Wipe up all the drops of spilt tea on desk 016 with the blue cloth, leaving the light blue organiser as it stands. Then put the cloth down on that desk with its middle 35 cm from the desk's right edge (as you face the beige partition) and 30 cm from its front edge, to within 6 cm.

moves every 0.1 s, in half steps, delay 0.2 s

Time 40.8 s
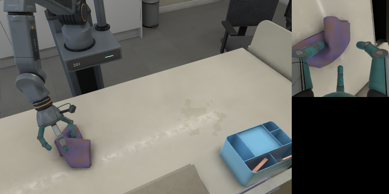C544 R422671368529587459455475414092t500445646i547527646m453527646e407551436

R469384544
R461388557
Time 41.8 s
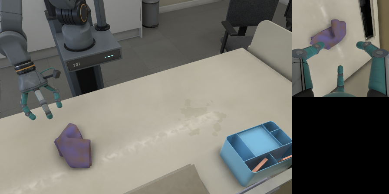C544 R413645381529587459455475414092t500446646i547527646m453527646e404531458

hold
hold
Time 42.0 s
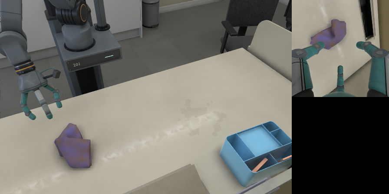C544 R413645381529587459455475414092t500446646i547527646m453527646e404531458

hold
hold
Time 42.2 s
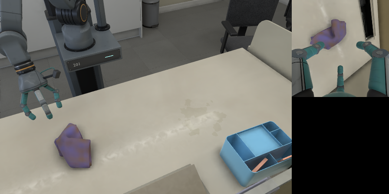C544 R413645381529587459455475414092t500446646i547527646m453527646e404531458

hold
hold
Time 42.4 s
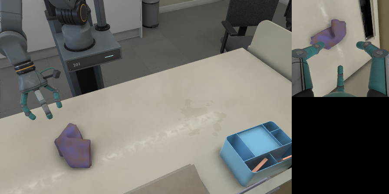C544 R413645381529587459455475414092t500446646i547527646m453527646e404531458

hold
hold
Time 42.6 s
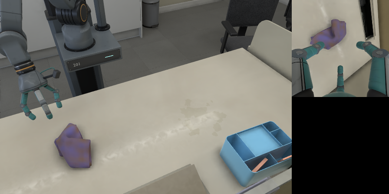C544 R413645381529587459455475414092t500446646i547527646m453527646e404531458

hold
hold
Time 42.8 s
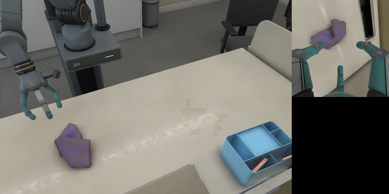C544 R413645381529587459455475414092t500446646i547527646m453527646e404531458

hold
hold
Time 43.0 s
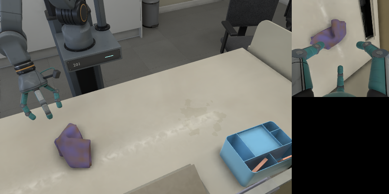C544 R413645381529587459455475414092t500446646i547527646m453527646e404531458

hold
hold
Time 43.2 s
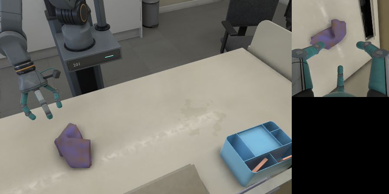C544 R413645381529587459455475414092t500446646i547527646m453527646e404531458

done
